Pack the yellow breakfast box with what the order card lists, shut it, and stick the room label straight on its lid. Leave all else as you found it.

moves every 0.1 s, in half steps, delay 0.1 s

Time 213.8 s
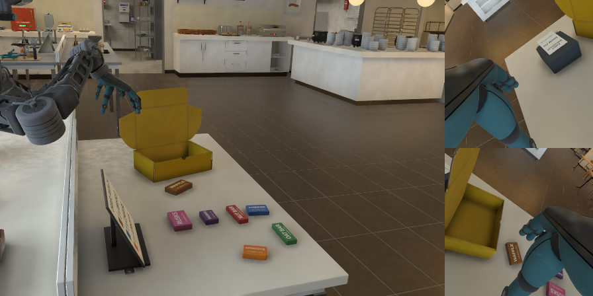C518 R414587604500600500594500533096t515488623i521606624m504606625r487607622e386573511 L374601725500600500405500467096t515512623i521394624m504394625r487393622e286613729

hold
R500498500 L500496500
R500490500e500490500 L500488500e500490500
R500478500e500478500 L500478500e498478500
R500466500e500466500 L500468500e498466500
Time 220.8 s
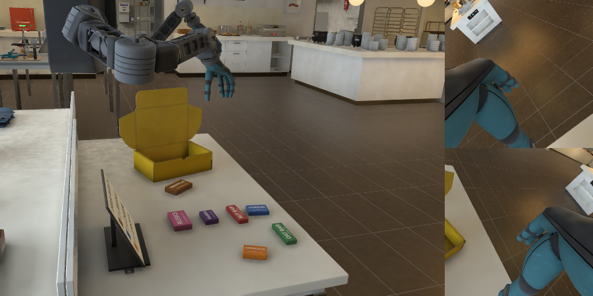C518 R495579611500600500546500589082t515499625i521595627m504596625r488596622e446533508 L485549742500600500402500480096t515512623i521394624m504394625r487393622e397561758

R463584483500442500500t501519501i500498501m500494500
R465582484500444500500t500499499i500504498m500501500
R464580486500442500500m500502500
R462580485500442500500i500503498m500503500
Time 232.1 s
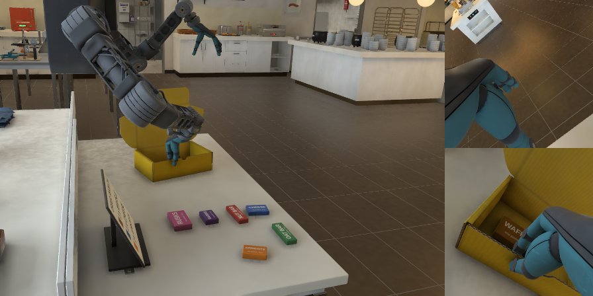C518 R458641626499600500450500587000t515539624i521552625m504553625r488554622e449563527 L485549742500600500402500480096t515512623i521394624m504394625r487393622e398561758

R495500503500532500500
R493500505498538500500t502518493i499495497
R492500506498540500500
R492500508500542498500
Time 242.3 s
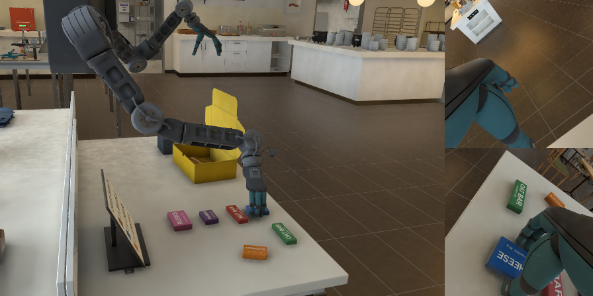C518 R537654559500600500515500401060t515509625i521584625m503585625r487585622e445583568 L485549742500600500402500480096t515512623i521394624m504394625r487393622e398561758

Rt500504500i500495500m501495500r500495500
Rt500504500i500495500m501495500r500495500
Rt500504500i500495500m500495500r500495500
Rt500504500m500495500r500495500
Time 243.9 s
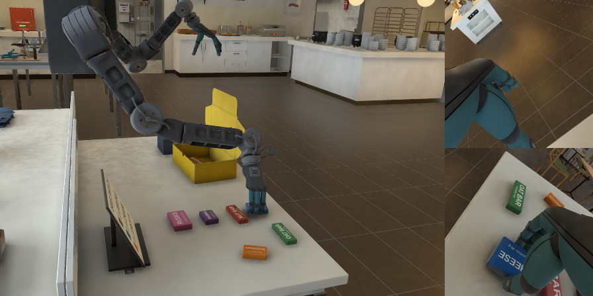C518 R536649560500600500517500401046t516515624i521576626m504575625r488574622e444584565 L485549742500600500402500480096t515512623i521394624m504394625r487393622e398561758

R483426531500478500500
R471422547500468500500
R461426565498456500500
R456430578498446500500
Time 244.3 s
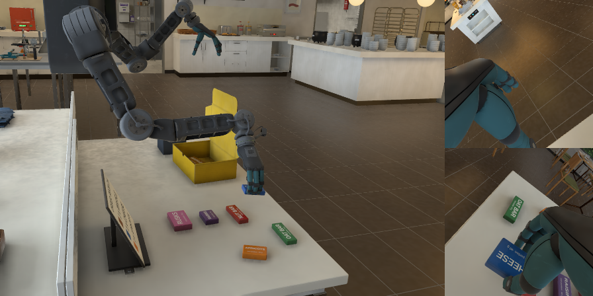C518 R529631571501600499543499410046t515515624i521576626m504575625r488573621e435589561 L485549742500600500402500480096t515512623i521394624m504394625r487393622e398561758

R451442587500442502500e458514470
R449454591499442504500e467508472
R448468593497442503500
R447480599497442503500
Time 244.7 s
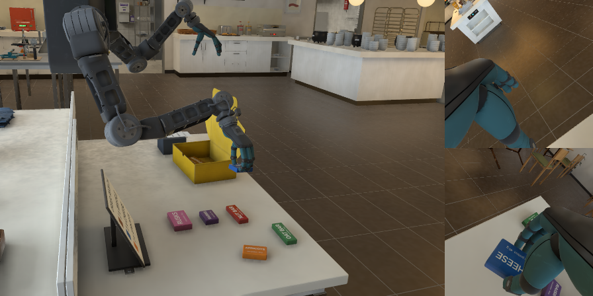C518 R518623591500600497577498436046t515515624i521576626m504575625r488573621e426591556 L485549742500600500402500480096t515512623i521394624m504394625r487393622e398561758

R446486601497442503500
R447488599497442503500
R450490595499442504500e494500490
R450496593499442504500e498498491
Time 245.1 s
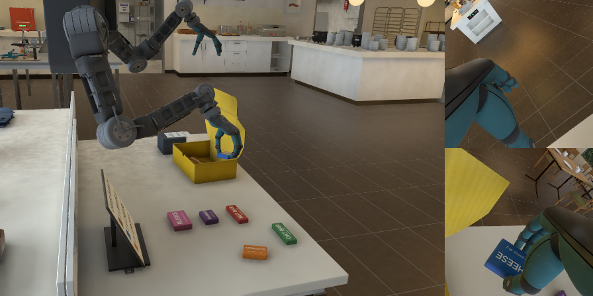C518 R508621609499600494595499469046t515515624i521576626m504575625r488573621e423592554 L485549742500600500402500480096t515512623i521394624m504394625r487393622e398561758

R453504588502442502500e498498491
R454512584506442501500e496500489
R458518579508444502500e497498487
R460522575508446502500t498512498r499499500
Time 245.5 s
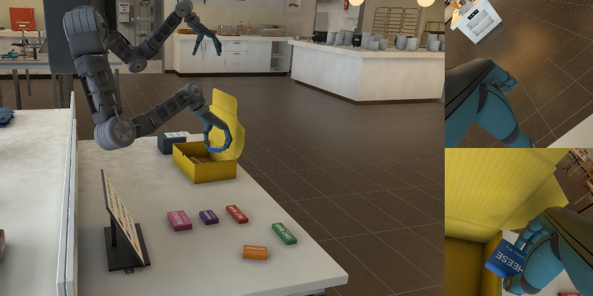C518 R497623630500600496599500516046t515515624i521576626m504575625r488573621e423592552 L485549742500600500402500480096t515512623i521394624m504394625r487393622e398561758

R467534564508452502500
R472546551506460501500
R482562533504474501500
R490574518504488501500
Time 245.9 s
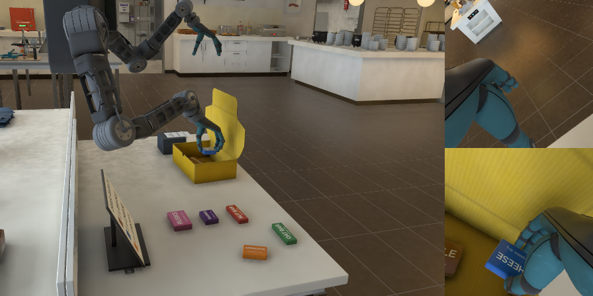C518 R492632639500600499592500540046t514515624i521576625m504575625r487574622e422592551 L485549742500600500402500480096t515512623i521394624m504394625r487393622e398561758

R496580507502496500500
R498578502
R500566498
R500550498t500509499i500497499m501496499
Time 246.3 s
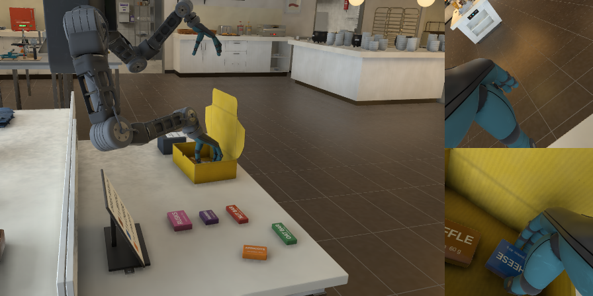C518 R491648640500600500591500541046t514515624i521576625m504575625r487574622e420593553 L485549742500600500402500480096t515512623i521394624m504394625r487393622e398561758

R500530500t500503500i500499500m500499500r500499500
R500516500t500499500i500501500m500501500r500501500
R500508500t500497500i500503500m500503500r500503500
Rt500495500i500505500m500505500r500506500
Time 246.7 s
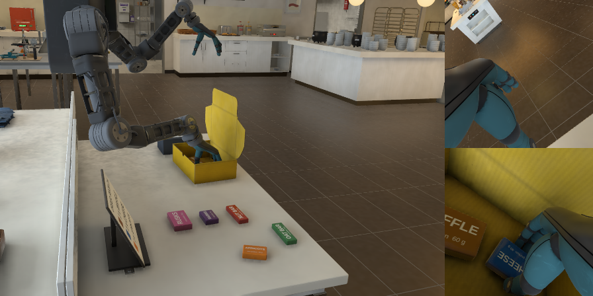C518 R491653640500600500591500541051t514512624i521578625m504577625r487576622e419593554 L485549742500600500402500480096t515512623i521394624m504394625r487393622e398561758

Rt500491500i500509500m500511500r500512500
Rt501495500m500509500
Rt501498500i500504500
R500498500t501501500m500501500
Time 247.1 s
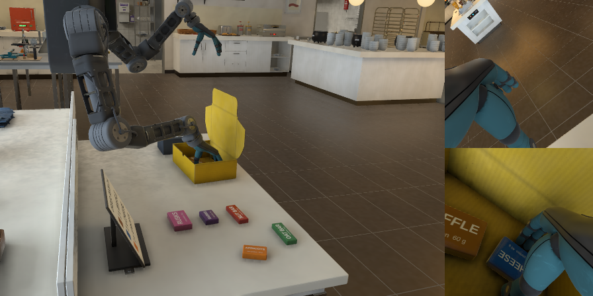C518 R491653640500600500591500541065t514506624i521586625m504586625r487586622e419593554 L485549742500600500402500480096t515512623i521394624m504394625r487393622e398561758

R500488500
R500474500r501500500
R502454498e513494489
R502436498
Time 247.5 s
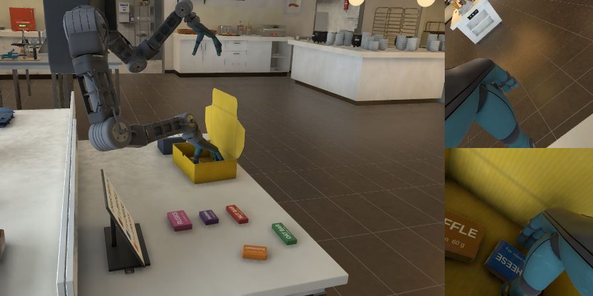C518 R491646640500600500591500541064t515507624i521586625m504586625r488587622e420593553 L485549742500600500402500480096t515512623i521394624m504394625r487393622e398561758

R506420493500504502500
R508416483498508502500t500497500i500503500m500503500r500503500
R515426462494518501500
R524440440492530500500
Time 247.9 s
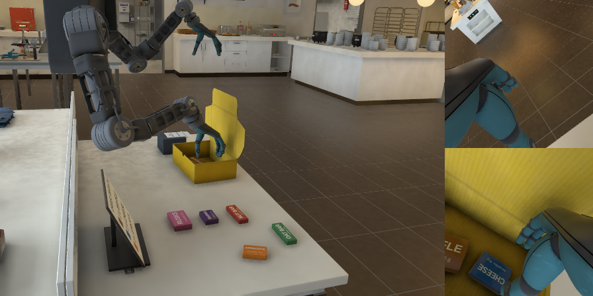C518 R493631636500600498594501535068t515505624i521588625m504588626r488589622e422592550 L485549742500600500402500480096t515512623i521394624m504394625r487393622e398561758

R535454418490542500500
R543466401485552501500
R545472391483556502500e514494493
R546474389485556503500
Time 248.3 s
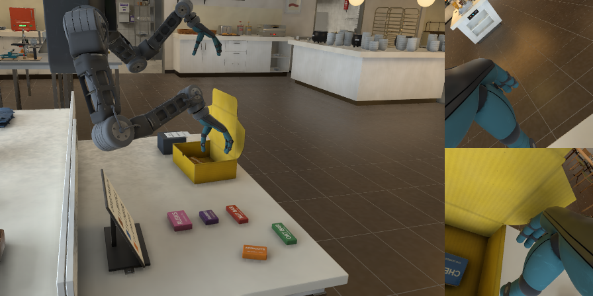C518 R502622613496599489600503495070t515504624i521589625m504589625r488589622e423591549 L485549742500600500402500480096t515512623i521394624m504394625r487393622e398561758

R548478386487556503500
R548484388489554504500
R550494390494548501500
R554502389497542495500
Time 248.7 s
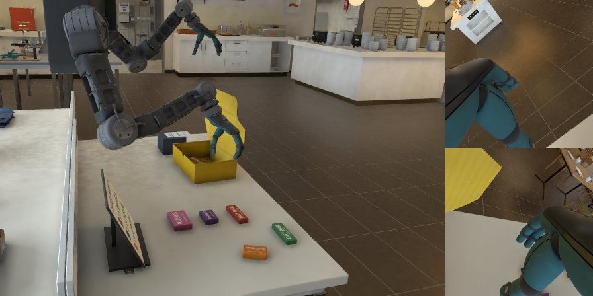C518 R511619592490599486592504462070t515504624i521589625m504589625r488589622e426589548 L485549742500600500402500480096t515512623i521394624m504394625r487393622e398561758

R554514387502538490500e504490474
R554524389507534489500e498490471
R552528389509534488500e498492475
R550528390509534486500e498492481
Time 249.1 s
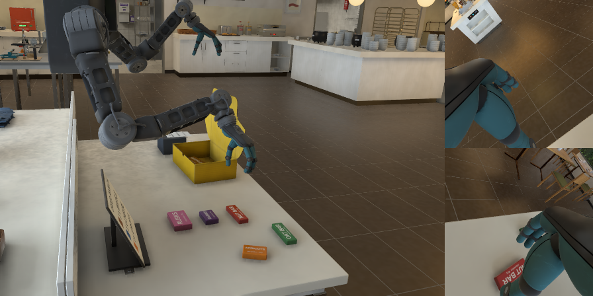C518 R523623568494600493579500439070t515504624i521589625m504589625r488589622e427587543 L485549742500600500402500480096t515512623i521394624m504394625r487393622e398561758

R540526388507536487500e502492484
R530522386504540491500e507492489
R521518382503546495500e512492492
R511516379503550497500e516490493
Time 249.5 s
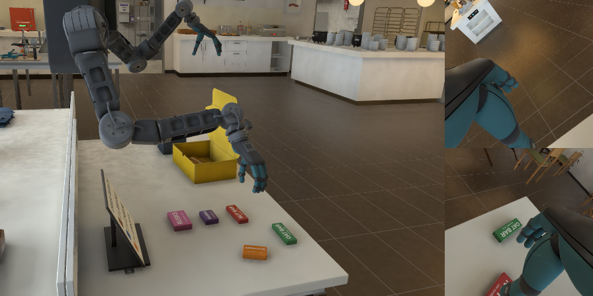C518 R531628544499600498557499418070t515504624i521589625m504589625r488589622e428586540 L485549742500600500402500480096t515512623i521394624m504394625r487393622e398561758

R503516378500552498500
R501516377500552500500
R501514379500552500500
R502512382500552500500
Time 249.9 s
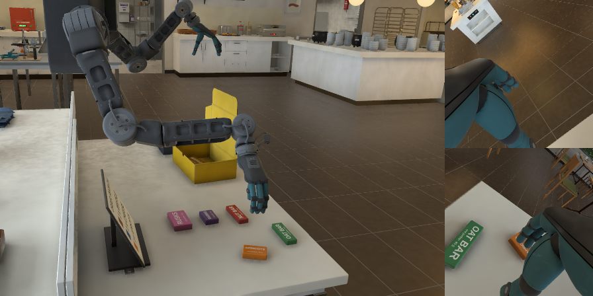C518 R531632514500600500517500402070t515504624i521589625m504589625r488589622e434583539 L485549742500600500402500480096t515512623i521394624m504394625r487393622e398561758

R502512394498546500500
R502510410498538500500
R500508436500528500500
R499504459500518500500
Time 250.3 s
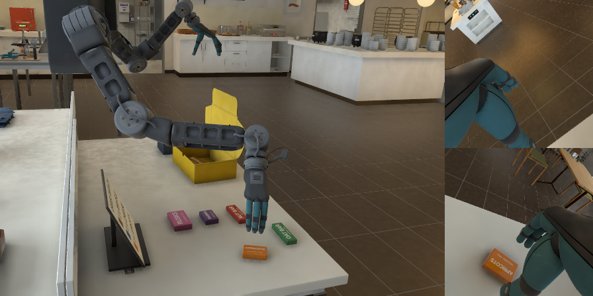C518 R532634497500600501492501400070t515504624i521589625m504589625r488589622e443576539 L485549742500600500402500480096t515512623i521394624m504394625r487393622e398561758

R501502480498510500500
R499502494
R500502500500500500500
hold
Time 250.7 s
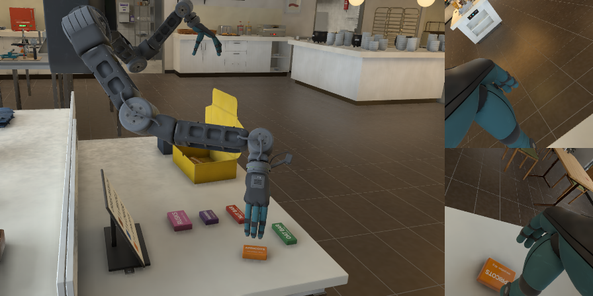C518 R532634495500600500489500401070t515504624i521589625m504589625r488589622e445575539 L485549742500600500402500480096t515512623i521394624m504394625r487393622e398561758

R500502500
R500512502
R496530501t500501500r500497500
R493550503t500506500i500497500m500499500
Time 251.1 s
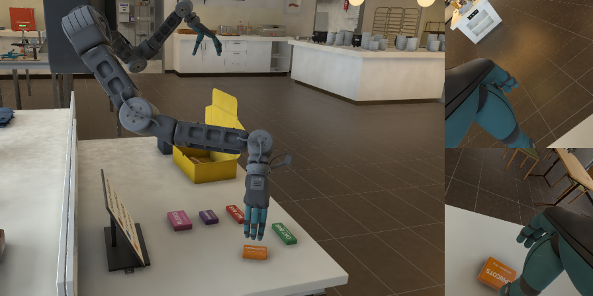C518 R531637495500600500489500401070t515504624i521589625m504589625r488589622e445575539 L485549742500600500402500480096t515512623i521394624m504394625r487393622e398561758

R491564502t500503500m500497500
R493566503500498500500t500505500m500498500
R496556501t500504500i500496500m500496500r500496500
R498540502t500505500i500495500m500495500r500495500
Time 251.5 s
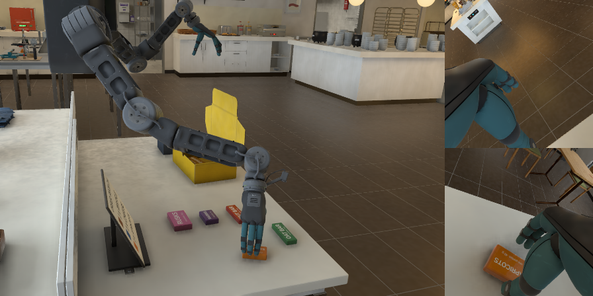C518 R530651495500600501490501401059t515511624i521584625m504585626r488585622e448574542 L485549742500600500402500480096t515512623i521394624m504394625r487393622e398561758

R500526500t500504500i500495500m500495500r500495500
R500514500t500504500i500495500m500495500r500495500
Rt500504500i500495500m500495500r500495500
Rt500504500i500495500m500495500r500495500
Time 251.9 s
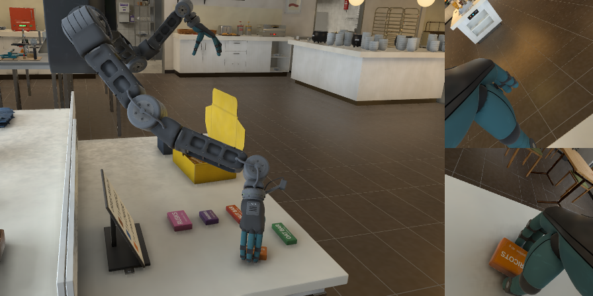C518 R530653495500600500490500401050t515515624i521579625m504580626r488579622e450573543 L485549742500600500402500480096t515512623i521394624m504394625r487393622e398561758

Rt500504500i500495500m500495500r500495500
Rt500504500i500495500m500495500r500495500
Rt500504500i500495500m500495500r500495500
Rt500499500i500495500m500494500r500495500
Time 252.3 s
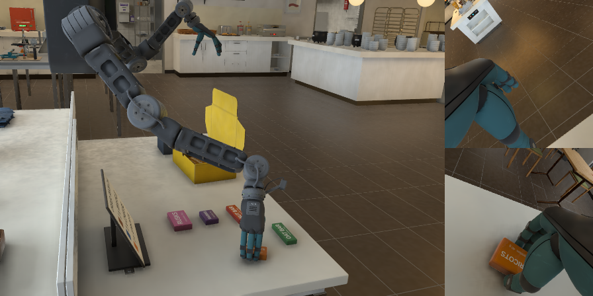C518 R530653495500600500490500401042t515518624i521574626m504574626r488574622e450573543 L485549742500600500402500480096t515512623i521394624m504394625r487393622e398561758

Rt500502500i500499500m500499500r500499500
Rt500508499i500497499m500500499r500499500
Rt500514498i500496499m500500499r500499499
Ri500495499m500498499
Rt500513498i500493499m500496499
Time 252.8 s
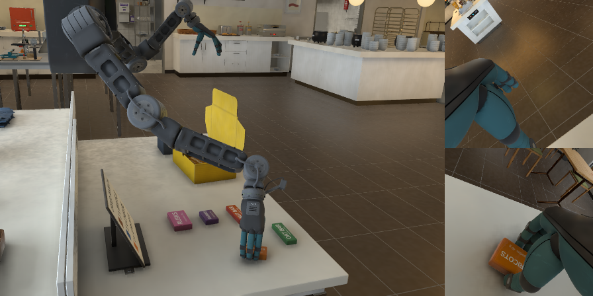C518 R530653495500600500490500401040t516519624i521573625m504574625r488573622e450573543 L485549742500600500402500480096t515512623i521394624m504394625r487393622e398561758

R500498500t500512498
R500488500
R500474500r500499500
R503454505500498500500
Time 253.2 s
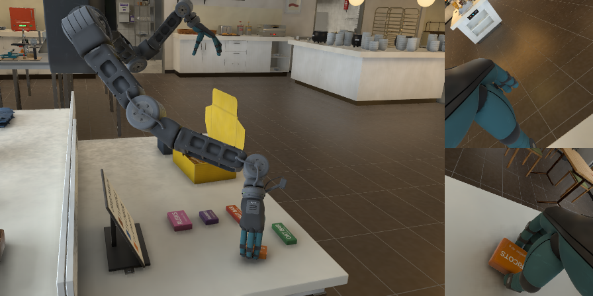C518 R530651496500600500490500401039t516519624i521573625m504573625r488573621e448574542 L485549742500600500402500480096t515512623i521394624m504394625r487393622e398561758

R503440515500494500500
R504430538504488499500e457522480
R503428560506480499500
R506430581506472499500
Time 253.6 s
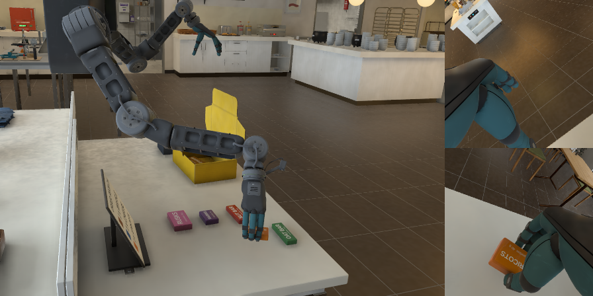C518 R531637503500600502498502400039t516519624i521573625m504573625r488573622e440579539 L485549742500600500402500480096t515512623i521394624m504394625r487393622e398561758

R507436598509468498500
R507438606511466498500
R507438604511464498500
R507438604509464498500
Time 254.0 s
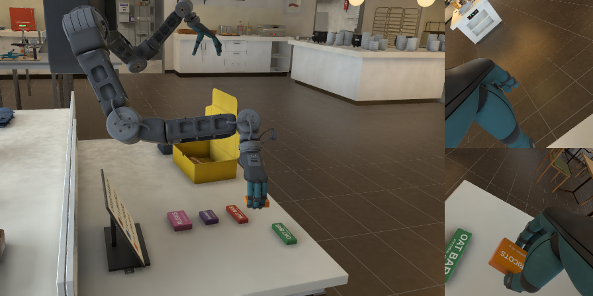C518 R532622528500600509527509404039t516519624i521573625m504573625r488573622e434583540 L485549742500600500402500480096t515512623i521394624m504394625r487393622e398561758

R505444606509464498500e496504507
R496458608506460499500
R486472608502456500500t499512498r500498500
R473492611498452502500
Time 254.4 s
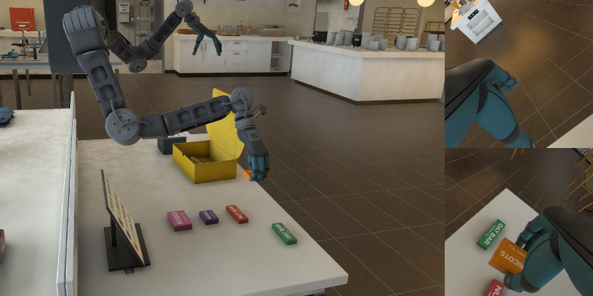C518 R530614551497599511554511417039t515519624i521573625m504573625r488573622e432585542 L485549742500600500402500480096t515512623i521394624m504394625r487393622e398561758

R462506614493450503500
R457514615491448502500
R455516615489446502500e476510499
R455518615490446500500e480508498
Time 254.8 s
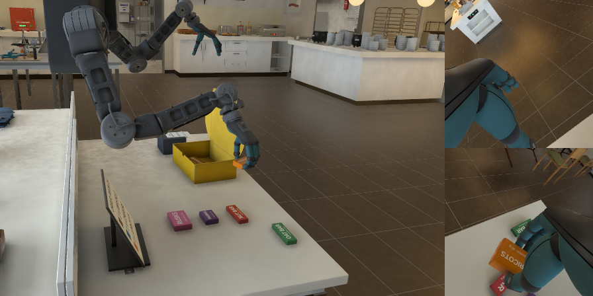C518 R521616573494600503579507439039t515519624i521573625m504573625r488573622e426588543 L485549742500600500402500480096t515512623i521394624m504394625r487393622e398561758

R456518613490446498500e484508500
R453518615492446498500e486508507
R453516615492448498500e491506510
R453516615495452497500e496506518
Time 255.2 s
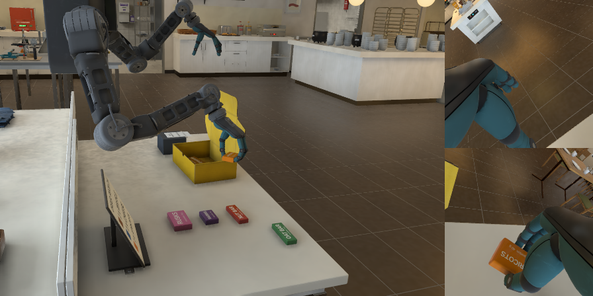C518 R510620600497600492598502478039t515519624i521573625m504573625r488573622e424589545 L485549742499600500402500480096t515512623i521394624m504394625r487393622e398561758

R452514614497456497500e497508522
R450512614500460500500
R450510612504466501500
R450510612506468501500
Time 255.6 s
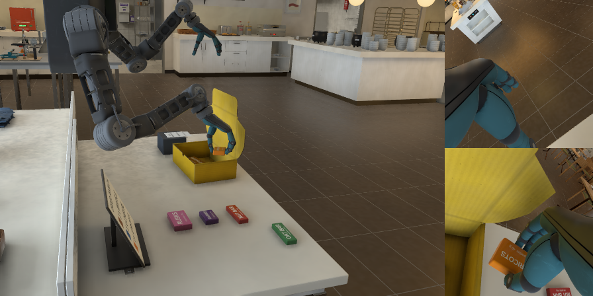C518 R501623621500600491600501503039t515519624i521573625m504573625r488573622e423591551 L485549742500600500402500480096t515512623i521394624m504394625r487393622e398561758

R448510611508470502500
R448508611508470502500
R448510611508470502500e504506544
R451514606506472501500e507504543
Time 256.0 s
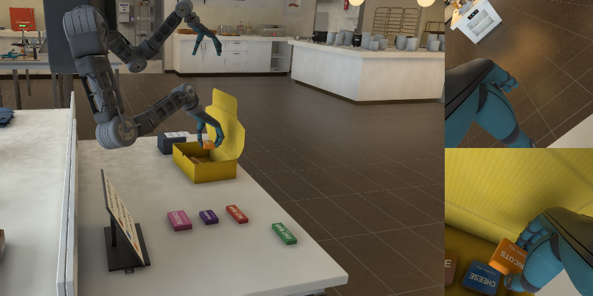C518 R489625645500600496597501526039t515519624i521573625m504573625r488573622e423593561 L485549742500600500402500480096t515512623i521394624m504394625r487393622e398561758

R456520595506474501500
R465534574506480501500
R476550552504486501500
R488566526502492500500
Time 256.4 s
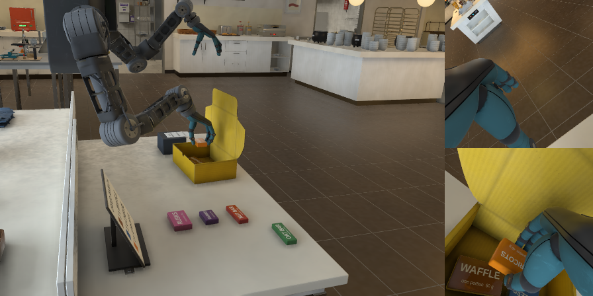C518 R482634662500600499591501541039t515519624i521573625m504573625r488573622e423594569 L485549742500600500402500480096t515512623i521394624m504394625r487393622e398561758

R494572509
R498564500
R498550500t499509499i500495499m500497500
R500532500t500503500i500498500m500499500r500499500
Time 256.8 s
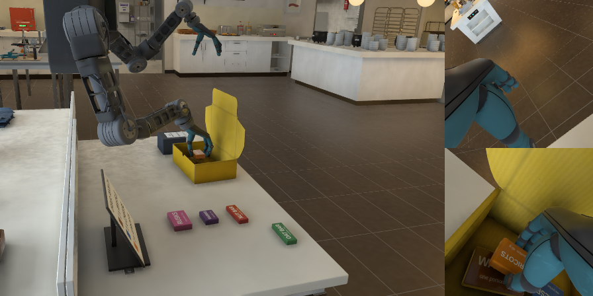C518 R481646663499600499591501541040t515518624i521573625m504573626r488573622e421595569 L485549742500600500402500480096t515512623i521394624m504394625r487393622e398561758

R500518500t500499500i500501500m500501500r500501500
Rt500497500i500504500m500504500r500504500
Rt500496500i500505500m500505500r500506500
Rt500492500i500509500m500509500r500510500
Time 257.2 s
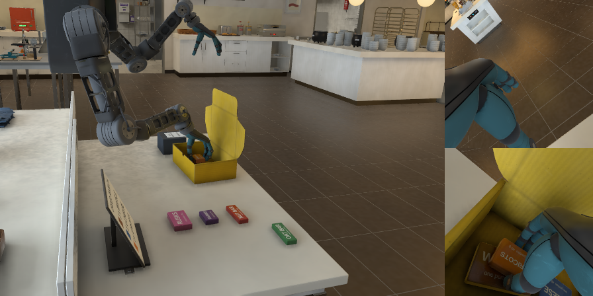C518 R481648663500600500591501541048t515515625i521577625m504578626r487578622e420595570 L485549742500600500402500480096t515512623i521394624m504394625r487393622e398561758

Rt500494500
Rt500497500
R500498500i500501500 L500502498t500495501i500505501m500506500r500506500
R500488500 L499510494498500498500t500489501i500512501m500512500r500512500
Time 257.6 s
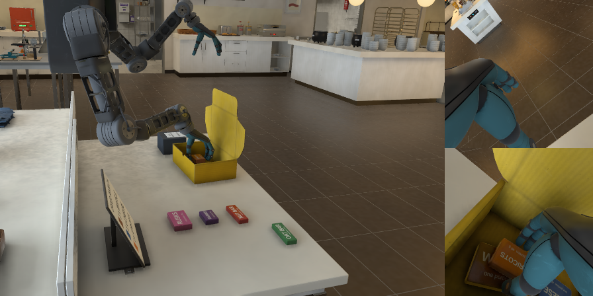C518 R481647663500600500591501541058t515510625i521583626m503584626r487584622e420595570 L485549742500600500402500480096t515509624i521398625m504397625r488397622e398561758

R500474500 L499522485t500487501i500514501m500512500r500512500
R500454498e510498492 L502540472495498495500t500487500i500511500m500512500r500512500
R503436495t500506500i500494500m501494500r500494500e515496489 L505556460491498494500t500488500i500511500m500512500r500512500
R508420481502500500500t500512500i500488500m501488500r500488500 L506572446485494493500t500488500i500511500m500512500r500512500
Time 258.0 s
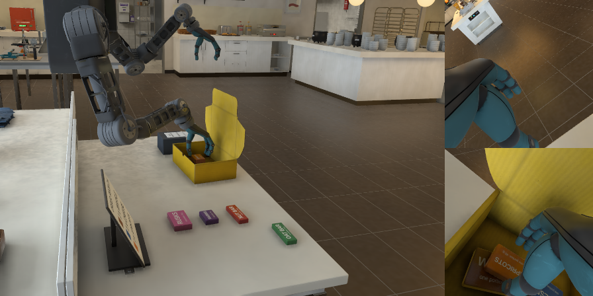C518 R481636662500600500591500541052t515513625i521580626m504581626r487581622e422595568 L486559735504600495402503479064t515493624i521414626m504414625r488413622e394567755

R512414466503500505500i500488500m500488500r500488500 L506582436479490495500t500487500i500511500m500512500r500512500
R519414443503502507500t500503500i500499500m500499500r500494499 L506586428472486498500t500489500i500512500m500512500r500512500
R527418426505502507500t500507498i500496499m500498499r500497499 L507584426467484501500t500490500i500507500m500511500r500510500
R532422413506502510500t500500499i500498500r500499500 L505584425469484503500t500498500i500506500m500505500r500505500
